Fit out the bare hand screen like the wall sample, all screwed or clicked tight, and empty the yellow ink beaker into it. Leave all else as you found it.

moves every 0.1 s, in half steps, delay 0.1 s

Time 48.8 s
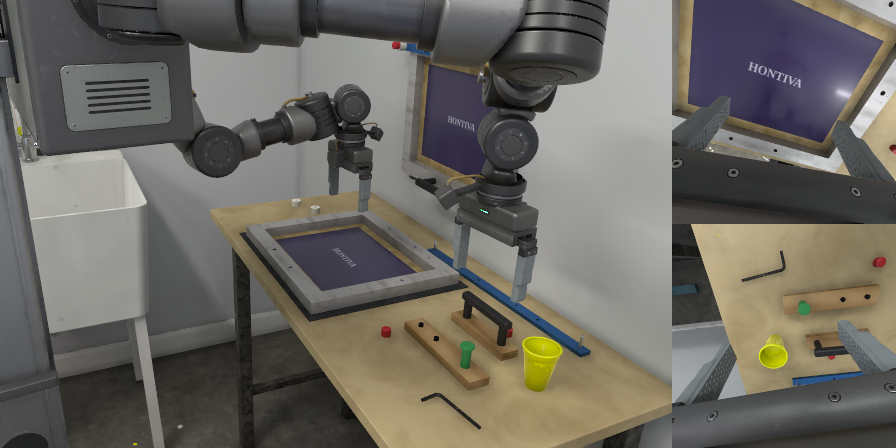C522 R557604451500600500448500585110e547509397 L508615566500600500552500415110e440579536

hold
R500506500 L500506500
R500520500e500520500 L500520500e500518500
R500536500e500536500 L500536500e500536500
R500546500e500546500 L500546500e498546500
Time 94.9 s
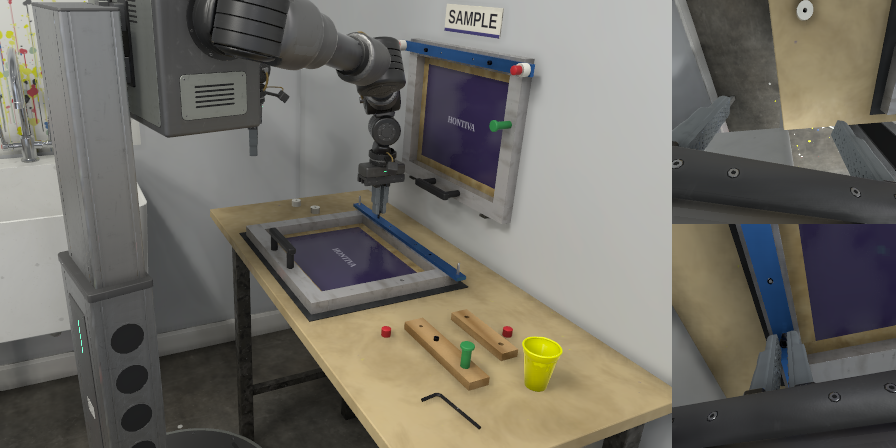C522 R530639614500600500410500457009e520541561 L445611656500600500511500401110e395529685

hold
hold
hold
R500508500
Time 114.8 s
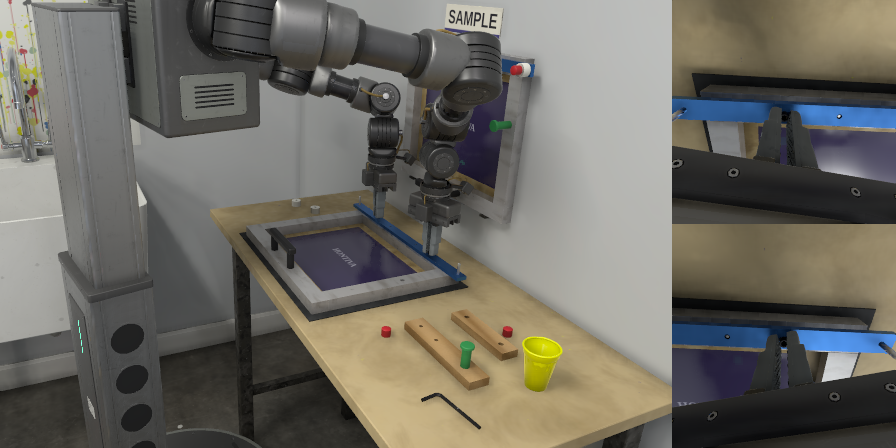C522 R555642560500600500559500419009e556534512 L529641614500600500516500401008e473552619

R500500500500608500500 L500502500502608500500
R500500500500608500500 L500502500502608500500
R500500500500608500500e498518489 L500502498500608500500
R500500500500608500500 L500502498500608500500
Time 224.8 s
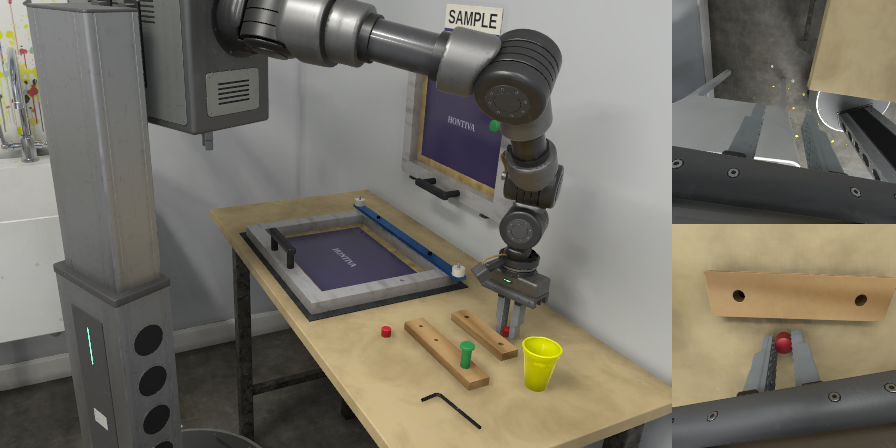C522 R582651492500600500436500577017e561530463 L412611660500600500535500406040e360519677

hold
hold
R500490500
R497478504
R483468526
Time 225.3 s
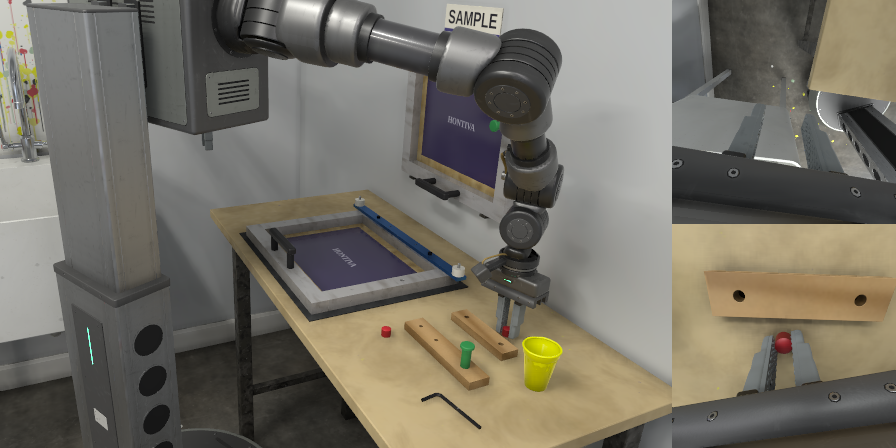C522 R582650492500600500436500577017e561530462 L412611660500600500535500406040e359519677

R465462551500498500500
R451464571500494500500
R445472584500488500500
R442478589500488502500e521498552 L500500502
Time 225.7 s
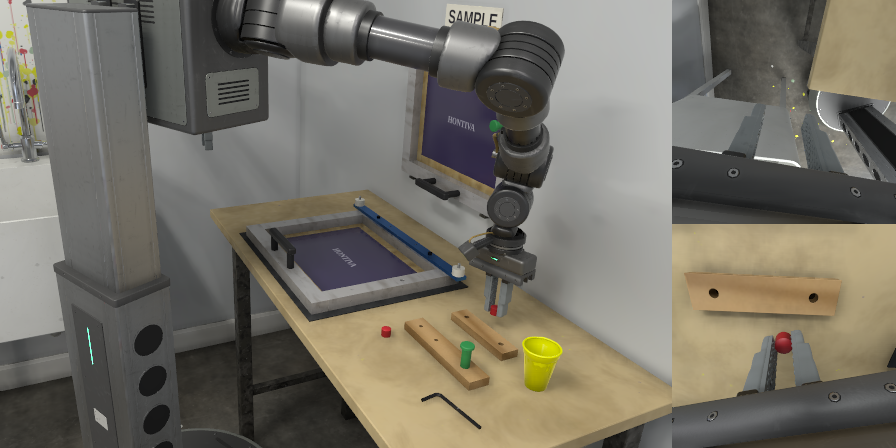C522 R576643501501600500434500575017e561527462 L412611660500600500535500406040e359519677

R442480589500488502500e523500565
R442480589500490500500e521506568
R442482591500490500500
R446484592500490500500
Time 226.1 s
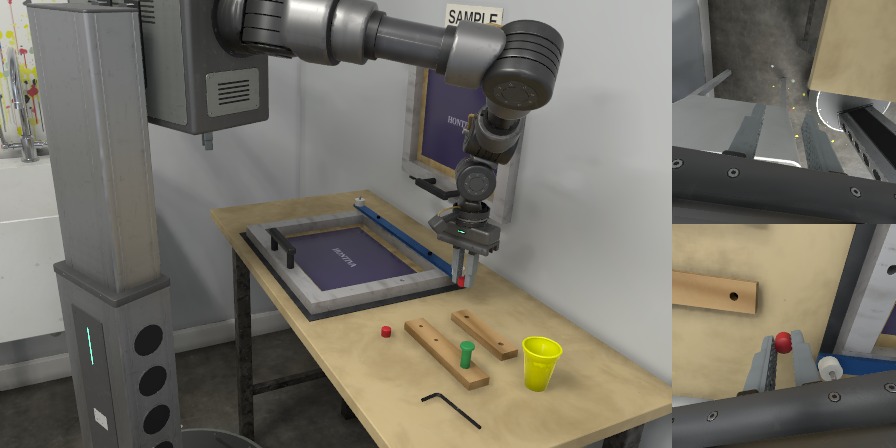C522 R563638520500600500428500569017e566528474 L412611660500600500535500406040e359519677

R448486592500490502500
R451486597500492502500
R451488597500492500500e504508606
R453488597500492500500e499502609
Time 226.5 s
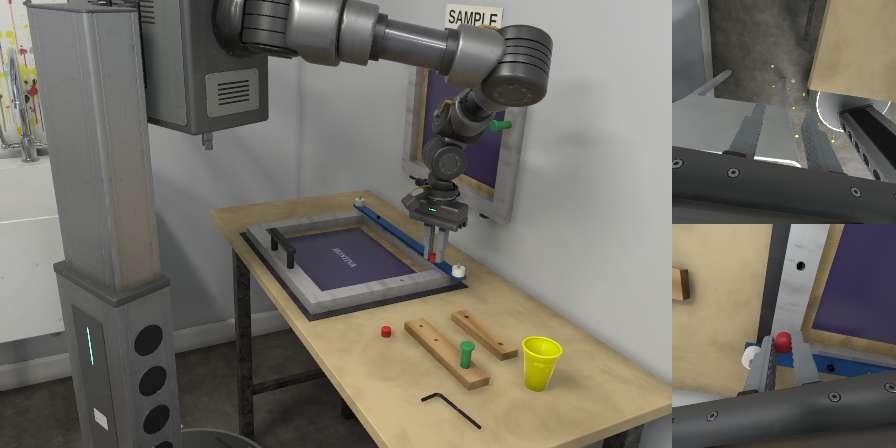C522 R552635541500600500423500564017e569530494 L412611660500600500535500406040e359519677

R455490598500490500500e494500608
R459490598500490500500
R460490601500492500500
R460492601500490500500
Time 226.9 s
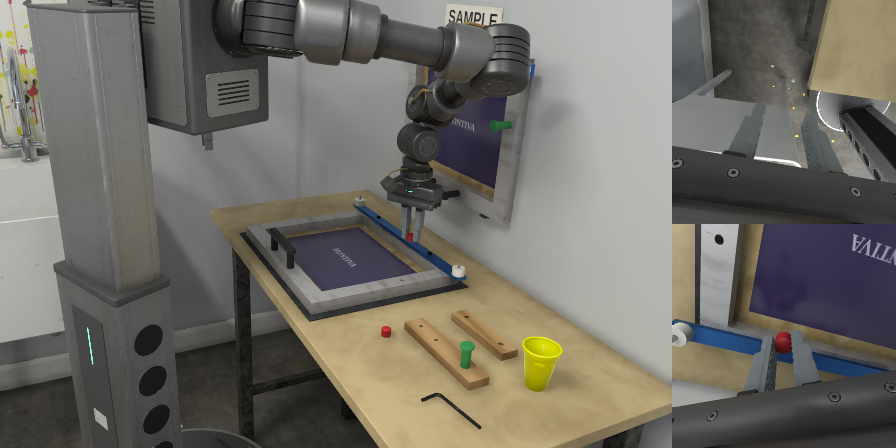C522 R543633562500600500419500558017e568531517 L412611660500600500535500406040e359519677

R460494603502488500500
R462494601500488500500
R466494602500490500500e457494594
R468494602500490498500
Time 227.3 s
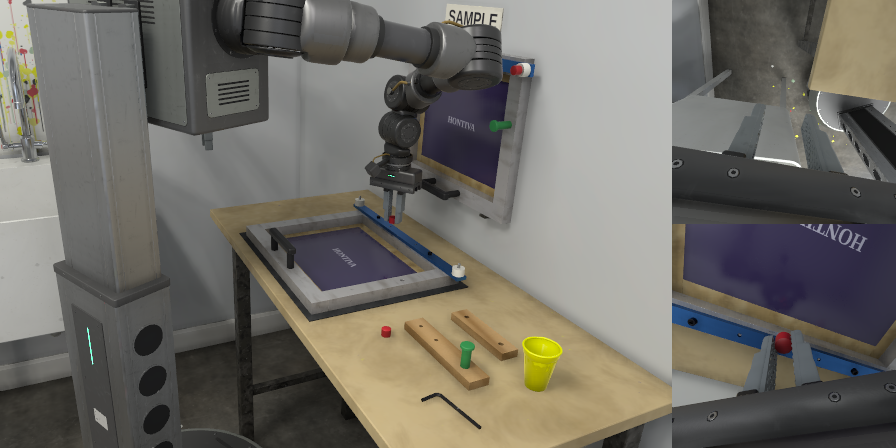C522 R534631584500600500415500552017e561532539 L412611660500600500535500406040e359519677

R468496602500488498500
R468496602502488500500
R470496602502490500500
R472496603500490500500
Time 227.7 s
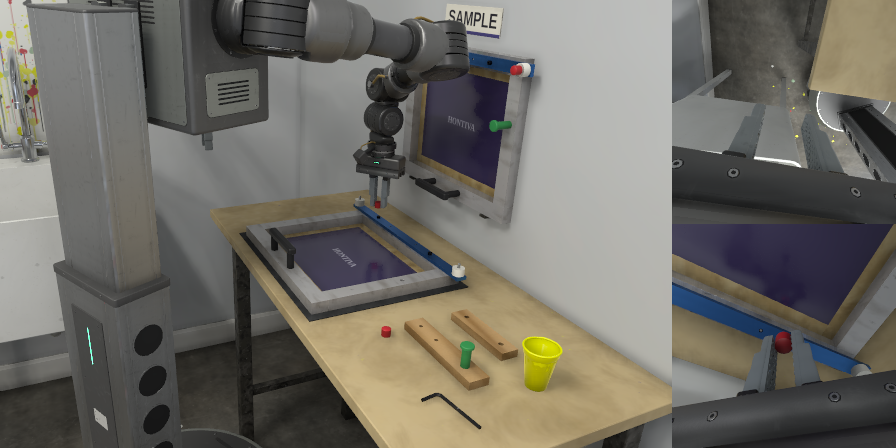C522 R527631606500600499410500545017e549532558 L412611660500600500535500406040e359519677

R472498603500490500500
R475498599502490498500e410498576
R478500594502490498500
R486498573
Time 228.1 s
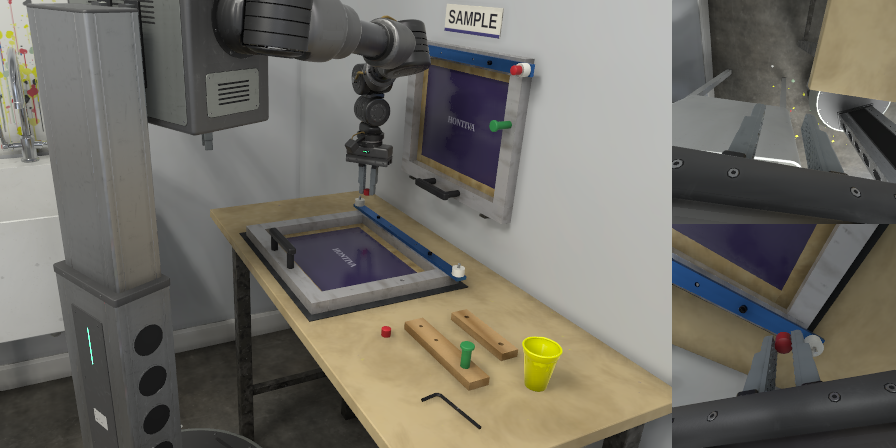C522 R522630628500600499407500538017e531532576 L412611660500600500535500406040e359519677

R490500547500496500500
R498500522
hold
hold
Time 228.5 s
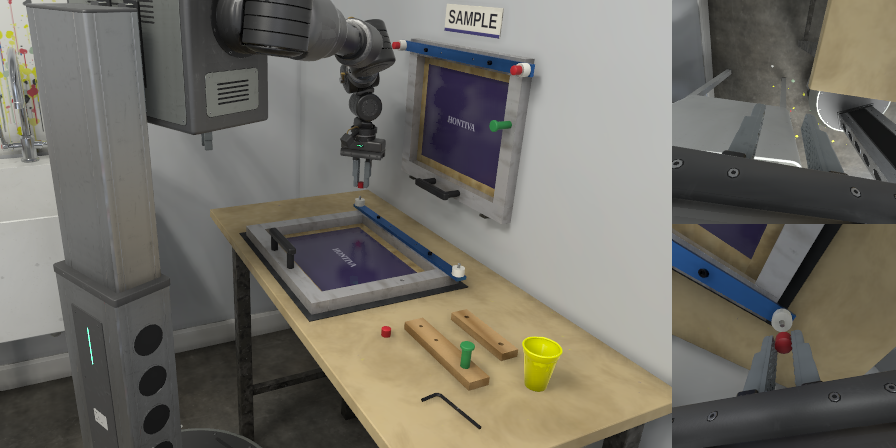C522 R519630640500600499406500534017e516534585 L412611660500600500535500406040e359519677

hold
R497514493
R494526489
R496524489502500498500
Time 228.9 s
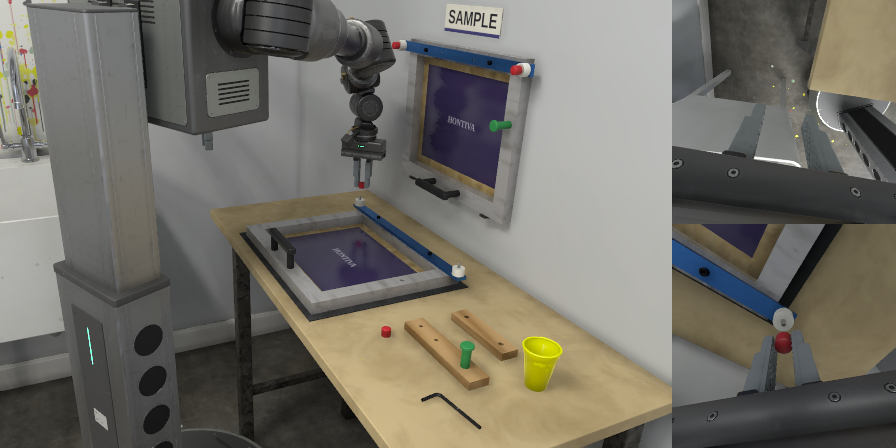C522 R519631639500600499406500534017e516535584 L412611660500600500535500406040e359519677

R501516494
R501514496
R500512498
hold
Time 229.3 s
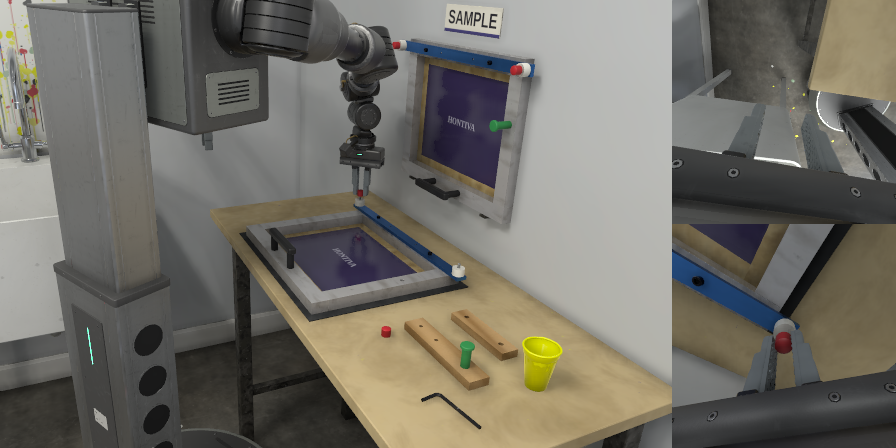C522 R519635638500600500406500534017e517538583 L412611660500600500535500406040e359519677

hold
hold
hold
hold
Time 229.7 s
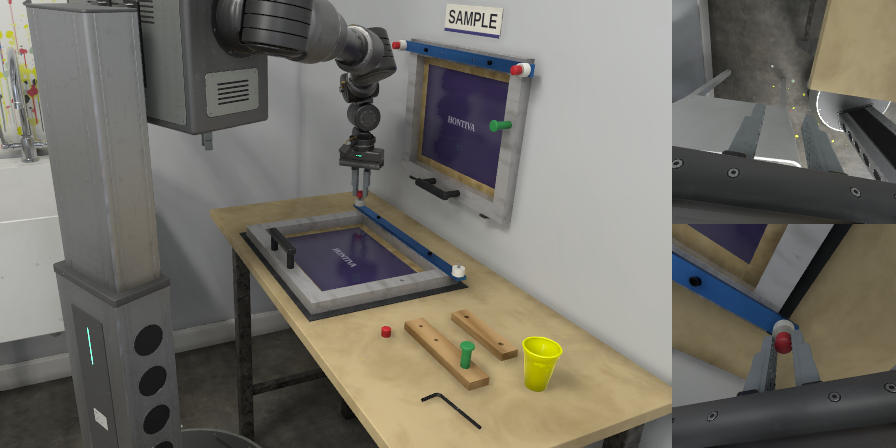C522 R519636638501600500406500534017e517538583 L412611660500600500535500406040e359519677

hold
L498498498
hold
L500498498
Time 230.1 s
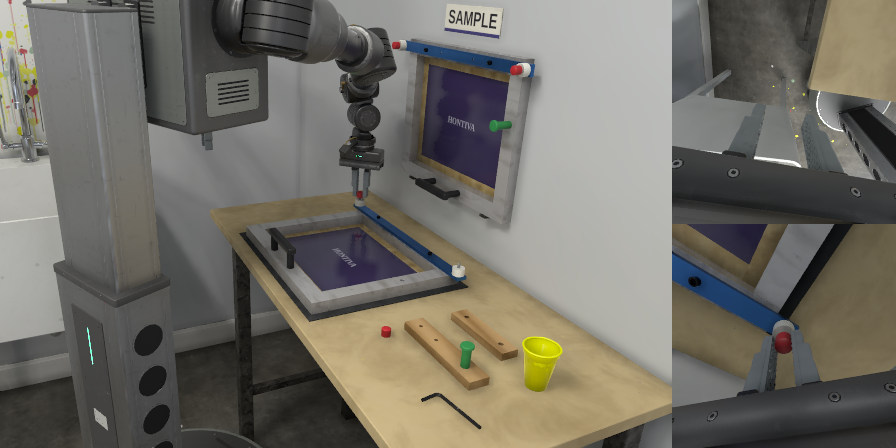C522 R519636638501600501406500534017e517538583 L412611660500600500535500406040e359519677

hold
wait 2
R502506500
R502512500500500500512
R500510498
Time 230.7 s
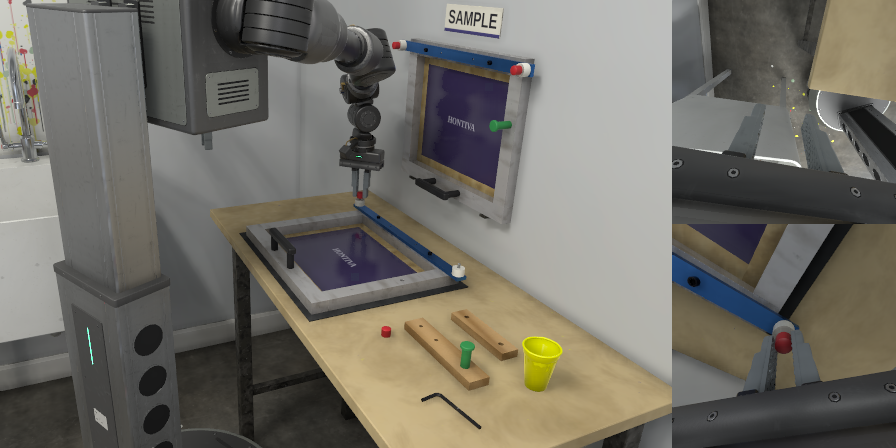C522 R519637638500600500406500534017e517539583 L412611660500600500535500406040e359519677

hold
R500502500
R500498500
R498482500
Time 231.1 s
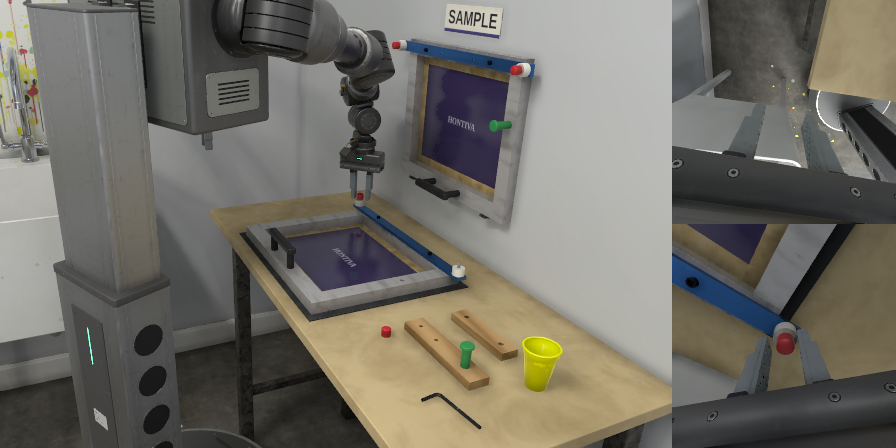C522 R519638638500600500406500534029e516540583 L412611660500600500535500406040e359519677

R498468500
R500474500
hold
hold
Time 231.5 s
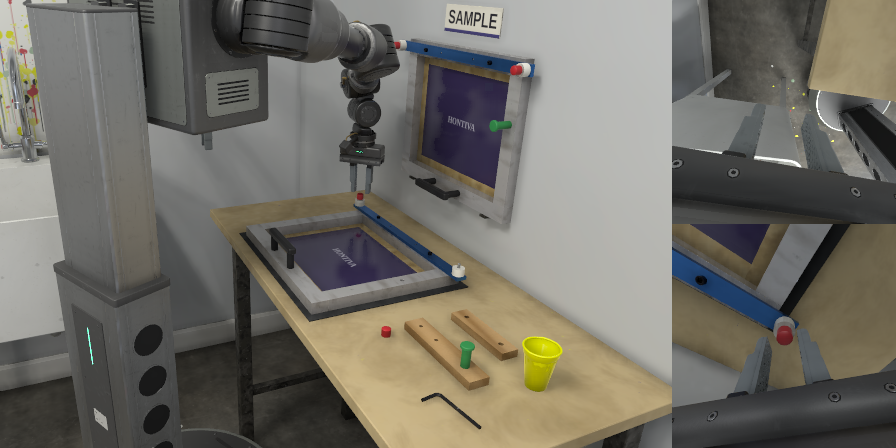C522 R519633638501600501406500534029e519536583 L412611660500600500535500406040e359519677

R500500500500500500471
hold
hold
hold
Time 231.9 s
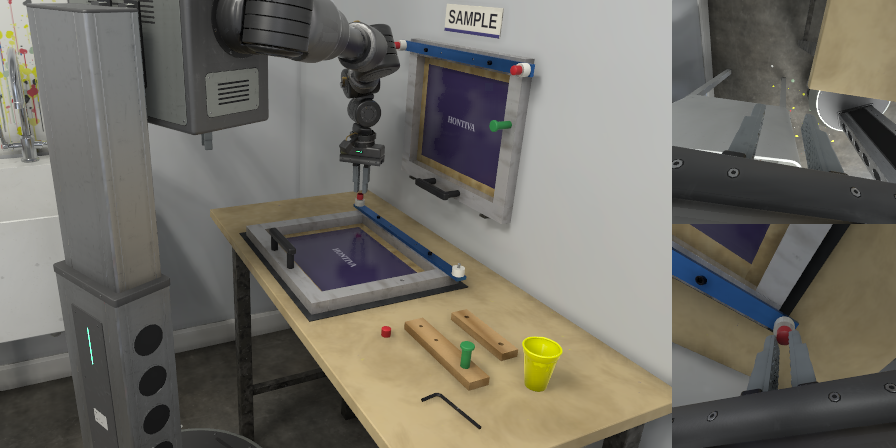C522 R519633638501600500406500534005e519536583 L412611660500600500535500406040e359519677

R500502500
R500510500
R498518500
R498522500
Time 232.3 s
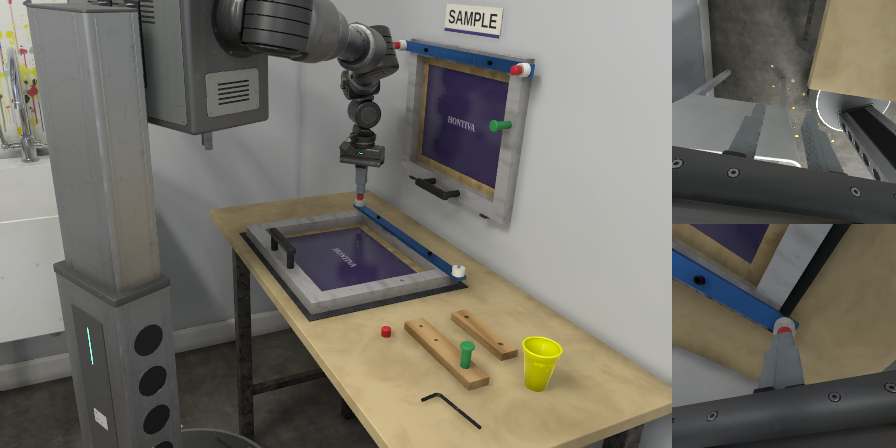C522 R519634638501600501406500534000e518537583 L412611660500600500535500406040e359519677

R500528500
R500530498
hold
hold
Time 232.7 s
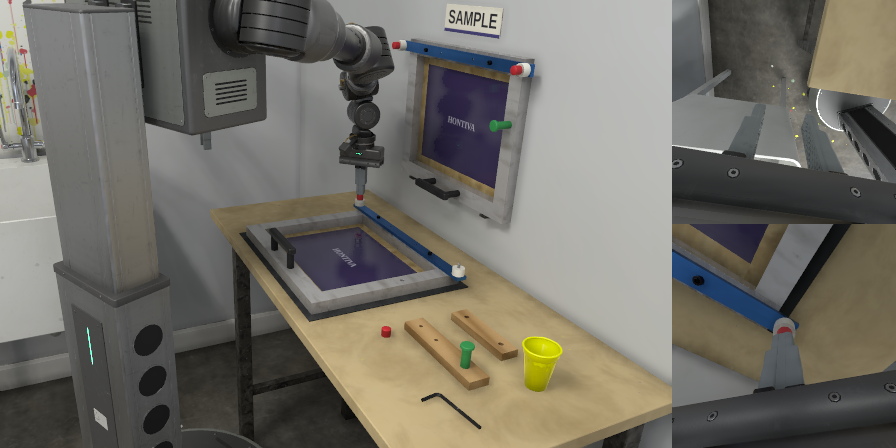C522 R519635638501600501406501534000e517538583 L411611659500600501535501406040e359519677

hold
R500530498498500502500
hold
L505502507
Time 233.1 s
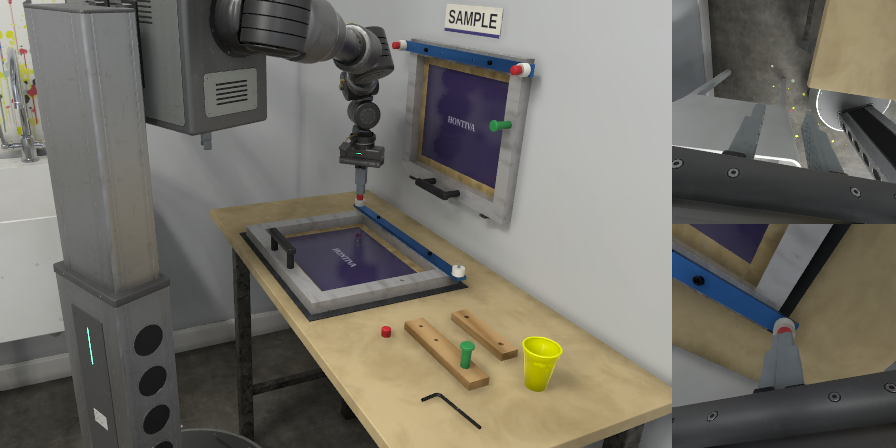C522 R519635638501600500406501534000e516538583 L411611659500600501535500406040e359519677

L509504510
L509504510
hold
hold
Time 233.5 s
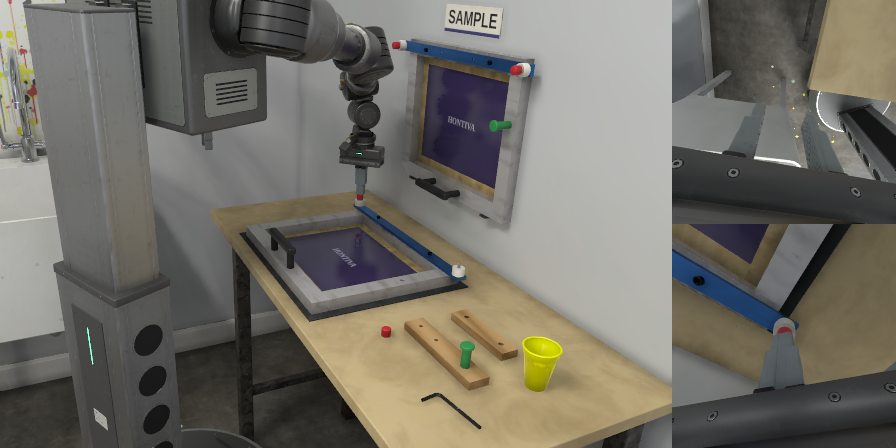C522 R519635638501600500406501534000e516538584 L412611660500600501535500406040e360519677

hold
R500508500
R498488498
R490470488
R482458475e550460480
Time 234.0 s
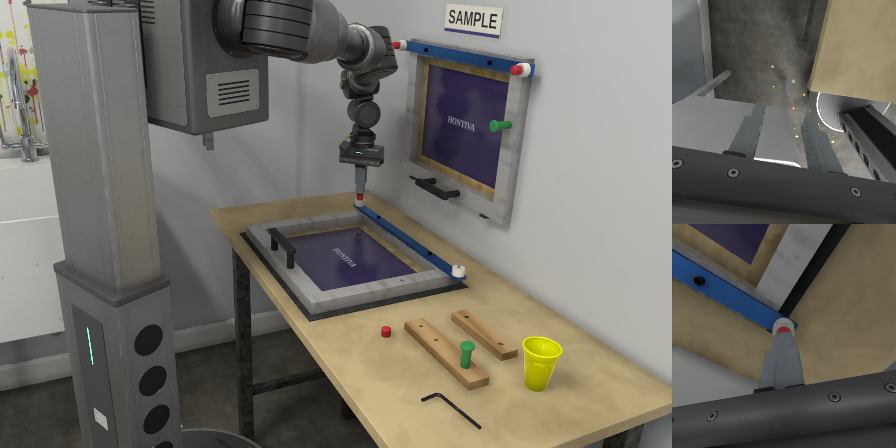C522 R518633638500600500406500534000e518537583 L413612661500600500535500406040e360519677

R470468460e546468481
R467482458
R473492467
R483498481
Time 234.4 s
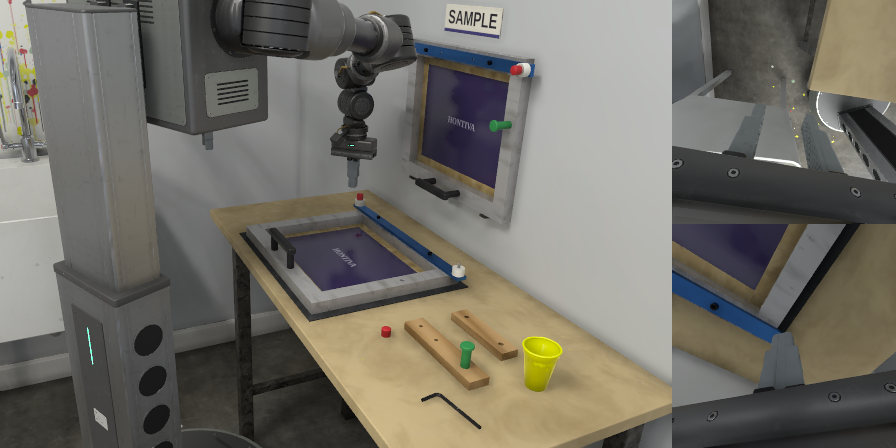C522 R512627630501600500406500534000e527531579 L412611660500600500535500406040e360519677

R493500491
R497500495
hold
hold
